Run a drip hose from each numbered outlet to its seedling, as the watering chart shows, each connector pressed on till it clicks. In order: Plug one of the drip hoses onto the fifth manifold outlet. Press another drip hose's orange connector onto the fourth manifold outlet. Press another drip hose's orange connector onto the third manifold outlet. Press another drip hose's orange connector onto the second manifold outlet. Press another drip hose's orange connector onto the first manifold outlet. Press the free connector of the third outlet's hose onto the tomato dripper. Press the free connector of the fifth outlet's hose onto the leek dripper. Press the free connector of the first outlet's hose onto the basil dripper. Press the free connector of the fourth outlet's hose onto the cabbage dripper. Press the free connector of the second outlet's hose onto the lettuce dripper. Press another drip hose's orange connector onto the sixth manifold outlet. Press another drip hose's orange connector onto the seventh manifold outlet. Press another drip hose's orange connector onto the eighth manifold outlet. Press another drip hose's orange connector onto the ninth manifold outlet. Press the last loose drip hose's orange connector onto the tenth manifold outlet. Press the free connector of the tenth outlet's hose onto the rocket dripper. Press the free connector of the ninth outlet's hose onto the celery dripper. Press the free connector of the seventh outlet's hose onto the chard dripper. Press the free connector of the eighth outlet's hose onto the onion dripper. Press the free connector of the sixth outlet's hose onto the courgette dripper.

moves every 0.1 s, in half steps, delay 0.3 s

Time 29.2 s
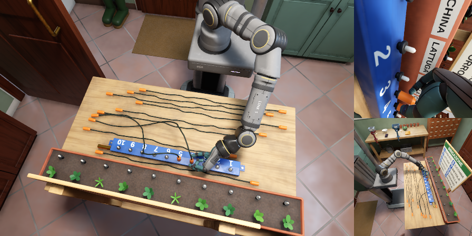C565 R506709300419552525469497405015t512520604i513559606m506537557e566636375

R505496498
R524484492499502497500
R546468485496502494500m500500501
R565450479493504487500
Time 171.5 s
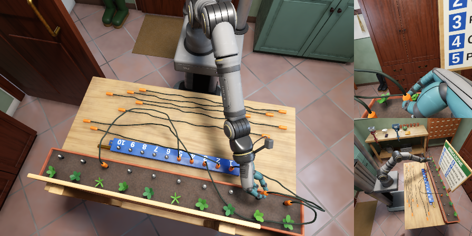C565 R558682267569558456447498415002t513528603i515548605m506538553e525615376

hold
hold
Rt500508498
hold
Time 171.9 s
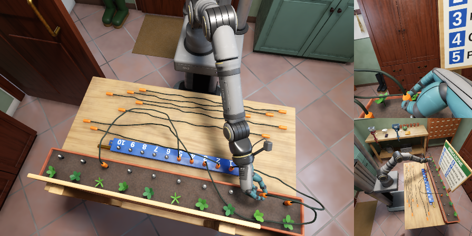C565 R558683266569557455447498415003t514527604i513549605m506538553e525617375

hold
hold
hold
hold
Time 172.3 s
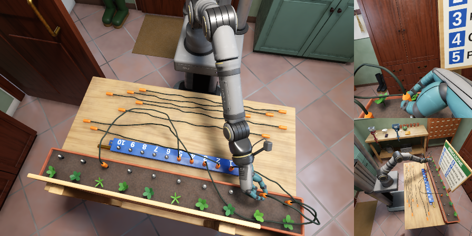C565 R558683266569557455447498415004t515527604i513549605m506538553e525617375

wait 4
R498504499494500495500
R497512501486500488500
R497518501481500484500t499509498
R497522501481498484500
R497526501486498488500
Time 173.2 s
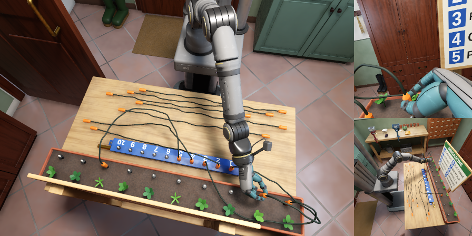C565 R558683266569556454447497415004t515527604i513549606m506538553e525617375

R497532501
R497528501497500496500
R497524501
hold
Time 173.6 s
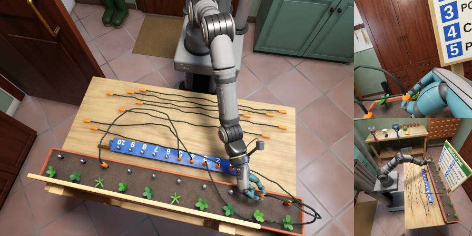C565 R558687266574545450447493415003t514527604i513549606m506538553e524621372

hold
R498502499
hold
Rt499510496i502490496
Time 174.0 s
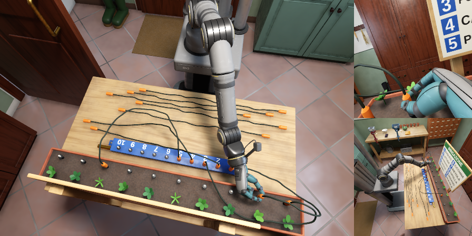C565 R558690266574544450447493416003t514527604i513549606m506538553e524624371

Rt498512496i502487496
Rt499514495i503485495
Rt499516494i503483493
R500502500499500502500t500521491i504478489
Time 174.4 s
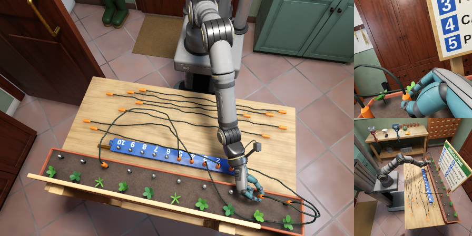C565 R558691266574544450447493416003t515527604i513549605m506538553e524624371

R499510502494500504500t501529486i505471483
R500520504487500507500t502530485i506471483e524514497
R499530506486500511500t501531484i506469482e526522493
R500536504486500509500
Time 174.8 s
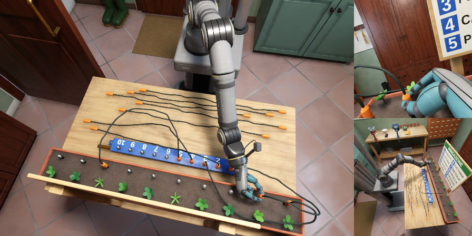C565 R558691266574544449447493416002t514528604i514548606m506538553e524624371

R500534504492500507500t500530485
R501528503498500504500t500528486i506468481
R501512498508500497500
R499502497517500493500
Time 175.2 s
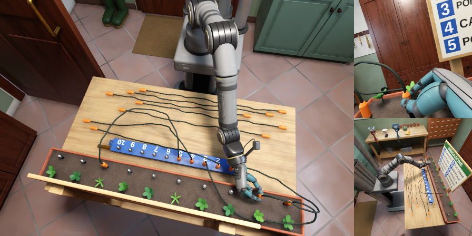C565 R557693266572542445447482417001t517530603i514549606m506538553e527626370

R499500497517500493500
hold
hold
hold
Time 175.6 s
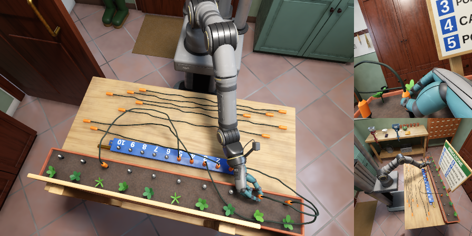C565 R557693266573543447447486416001t517530603i514549606m506538553e527627370

Rt500522490i504474487
Rt500508498i501491497
Rt500499500i500501500
Rt500499500i500501500
Rt500499500i500502500
Rt499498500i499502500
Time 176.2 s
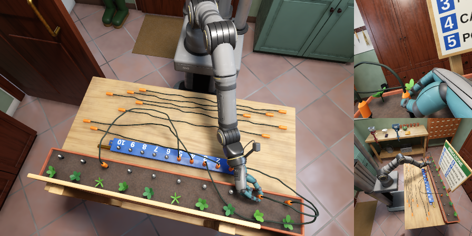C565 R557693266573544448447489416002t517529604i514550606m506538553e526626370

Rt498495500i499506499m500500501
Rt497493500i499506499m500500502
Rt497495500i500504499m500499506
Rt498498501
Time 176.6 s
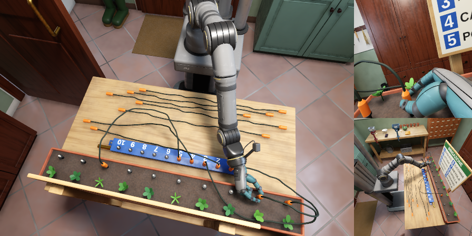C565 R557694266573544448447490416006t517526604i513552606m506538553e526626370

Rt498500500m499500505
Rm499500505
R497498501t499501500m500499503
Rm500500503
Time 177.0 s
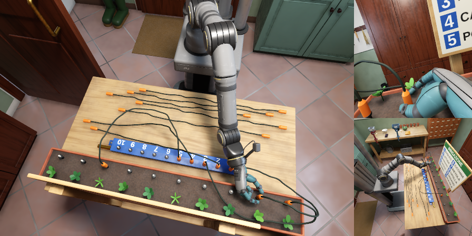C565 R558694266573544448447490416013t514521604i513557605m506537558e526626370

R493496505m500500501
R476484517
R454470533
R439450541503500504500
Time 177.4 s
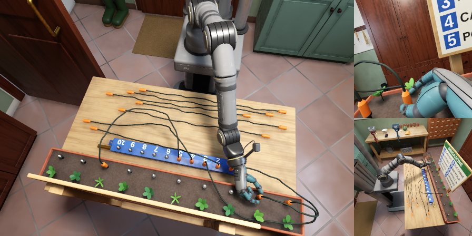C565 R557694266573544448447490416012t513522604i513557605m505536562e526626370

R437432544504498506500
R441408540505498512500
R446392535506498514500
R435392539510498521500
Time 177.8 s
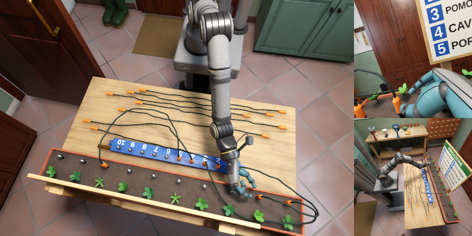C565 R550688271573545448447489416012t513522604i513557605m505536562e523620373

R419406544511496526500
R399434552514496530500e458444573
R387462554515496532500e460458565
R380482558515496532500e465468556
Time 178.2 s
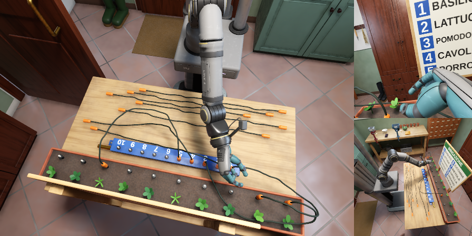C565 R540671278569554451449488415012t513522604i513557605m505536562e517606384

R378492559515496532500e470476550
R378496559513494531500e480480544
R378498559514494530500
R378498559516496531500
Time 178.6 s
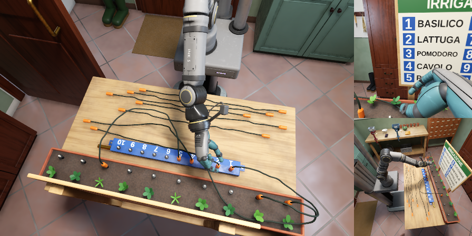C565 R521665287558569458453486413012t513522604i513557605m505536562e511598396

R380498560516496531500
R379498561515496532500
R380498560515496532500
R378498559515496532500
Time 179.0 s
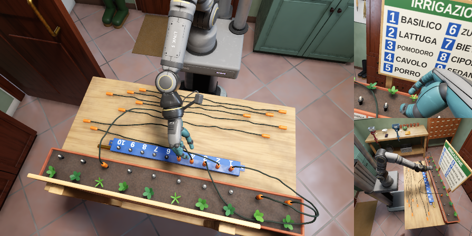C565 R499665298545582465458485410012t513522604i513557605m505536562e508595403

R380498558516496531500
R380500560514496530500
R380500560513496531500
R380500558513496531500
